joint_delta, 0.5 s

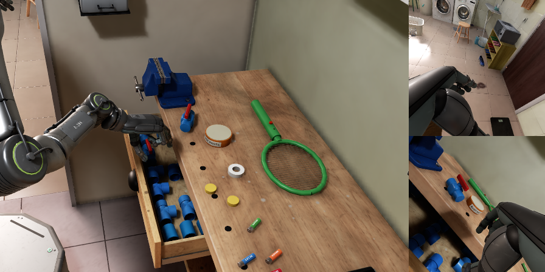R joints -37 42 125 -17 -59 63, 288 -605 199, 10 -33 -94, 79 -54 28, 44, tips 18 13 148, 18 98 149, 7 52 89, -12 48 79, -25 47 71. L joints 11 23 110 17 -70 84, 670 335 306, 49 -58 -65, -62 -76 22, 114, tips 18 13 147, 25 -124 148, 5 -124 149, -15 -125 145, -33 -123 122. Torso joints 910. Camera -573 -1119 1058, 72 30 -62, 44 -90 7

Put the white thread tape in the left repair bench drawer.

R504308415347481479499t500500500i500500500m500500500r500501500l500500500 L500500500500500500500
